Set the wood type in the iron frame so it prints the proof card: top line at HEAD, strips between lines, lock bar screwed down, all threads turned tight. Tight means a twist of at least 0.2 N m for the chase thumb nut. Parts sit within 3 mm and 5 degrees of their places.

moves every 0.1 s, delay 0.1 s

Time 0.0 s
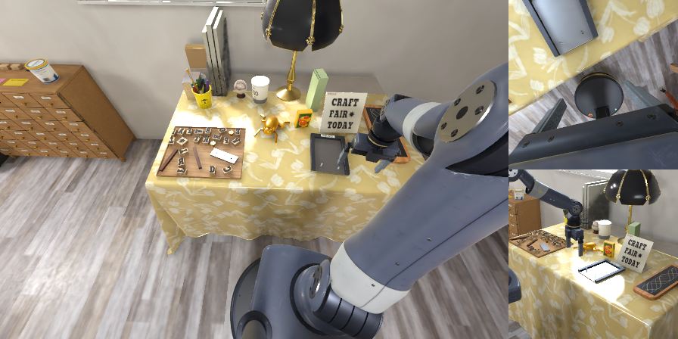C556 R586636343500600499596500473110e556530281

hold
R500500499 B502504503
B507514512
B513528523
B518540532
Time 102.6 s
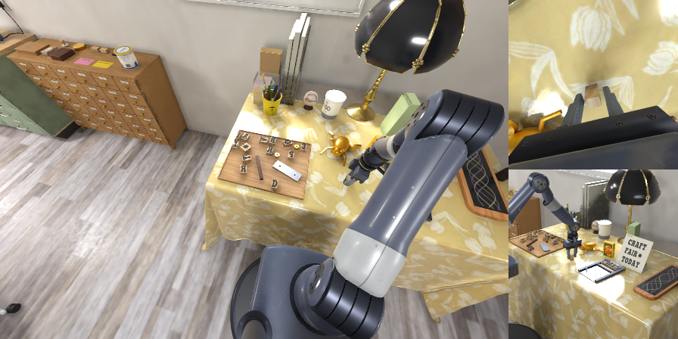C556 R601684358493600503452499412038e581558312

R500498500487500475500
R499499500486501475500
R499500500487501475500
R500501499487500476500
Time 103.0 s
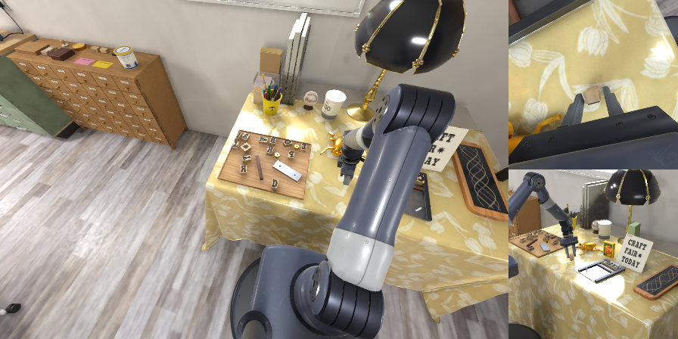C556 R600683359529594483452499412038e568560320

R500500499487500477500
R500500499490500481500
R500500499492500485500
R500500498495500490500
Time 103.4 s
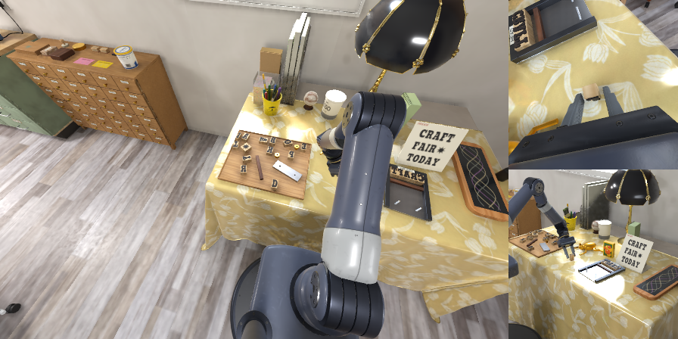C556 R601684359557576469452500412038e559569329

R500500499498500495500
hold
hold
hold
R502500498
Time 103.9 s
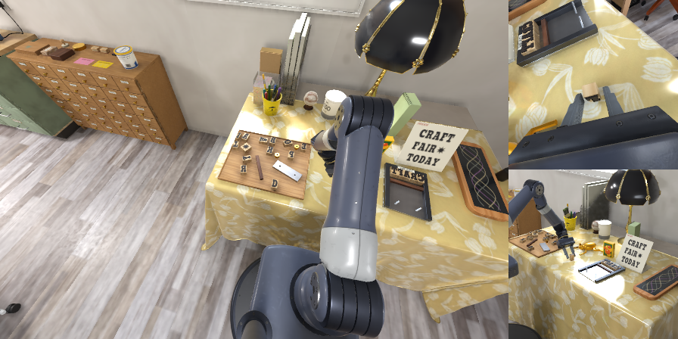C556 R601684359562571466452500412038e557572331

R504500497500500500477
hold
hold
hold
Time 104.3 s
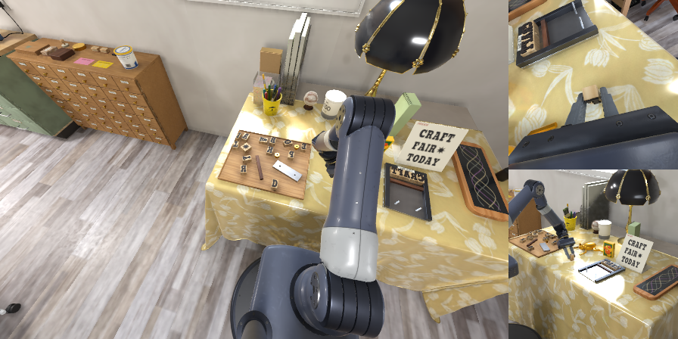C556 R602684358562571466452500412024e557573331

hold
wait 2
R500498499500500501500
R500496499
R501495499502500503500
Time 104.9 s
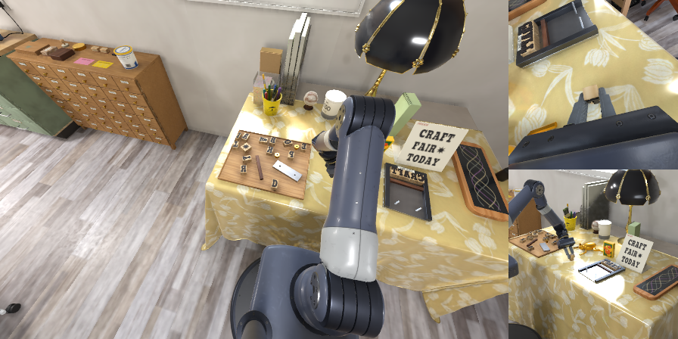C556 R602684358561571466452500412023e557572331

R501495499504500506500
R500496499505500510500
R500497500507500513500
R500498500509500516500
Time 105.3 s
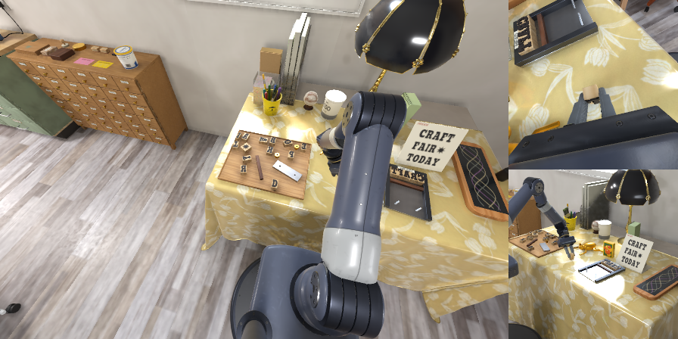C556 R601682358553580471452500412023e561566326

R500498499510500518500
R500499499511500520500
R500499500511500520500
R500499499511500520500
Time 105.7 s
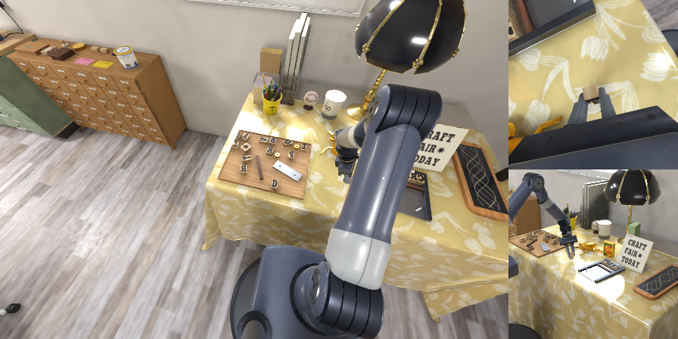C556 R601682358532593482452500412023e566560321

R500500499511500520500
R500500499511500520500
R500500500511500520500
R500501500511500520500
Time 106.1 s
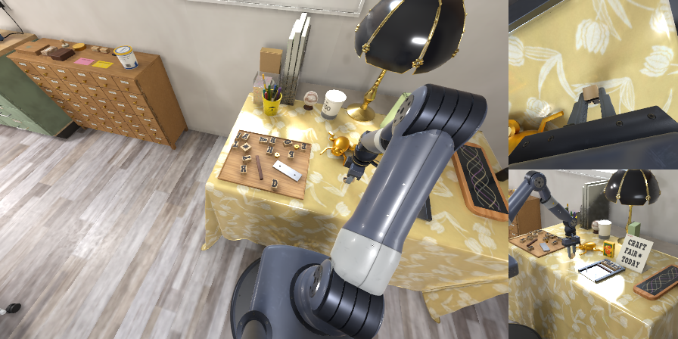C556 R601682358499600500452499412023e578557312

R500502499511500520500
R499502499511500520500
R499502500512500520500
R499502500512500519500
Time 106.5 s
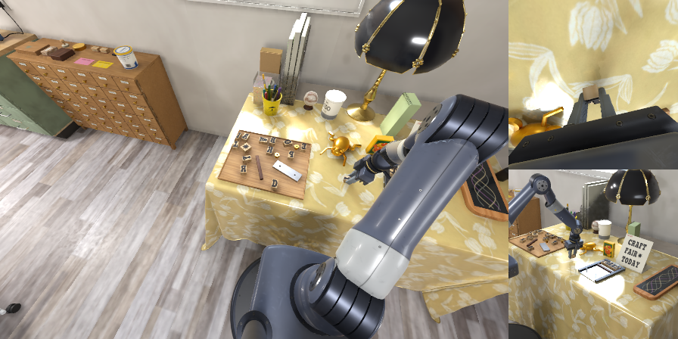C556 R601683358469594516451499413023e590561309

R500502499511499519500
R500503499510499517500
R499503500508500514500
R499502500506500511500
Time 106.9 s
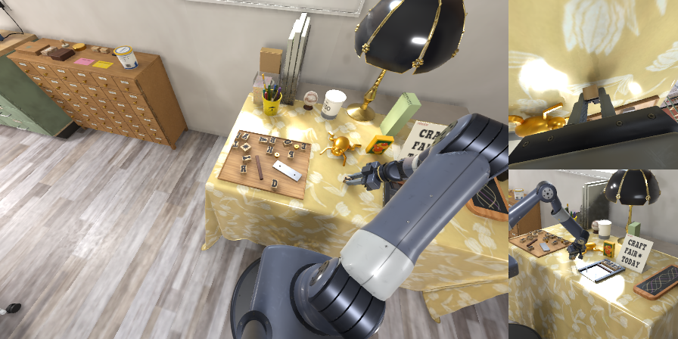C556 R601684359446578530452500412023e599570307

R500502499504500508500
R499503499502500504500
R499502499501500502500
R500502499
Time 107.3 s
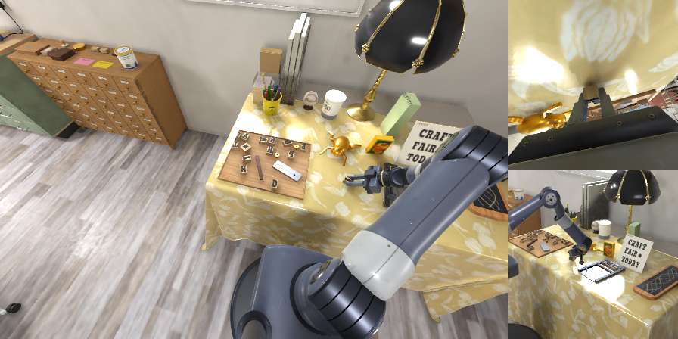C556 R600686359438571534452500412023e603574307

R500501499
hold
hold
hold
R500500499500500500513
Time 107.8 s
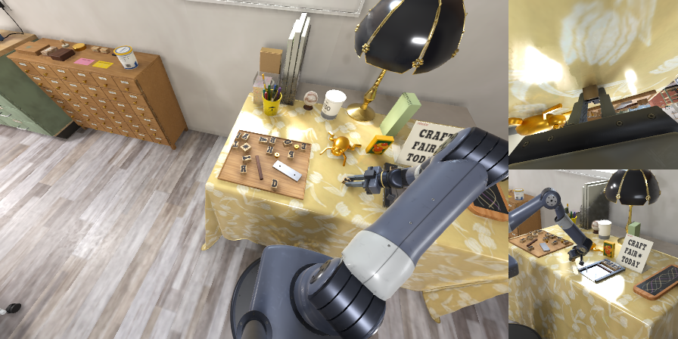C556 R601686359438570534452500412023e603575307

hold
hold
hold
R499498500500500499518
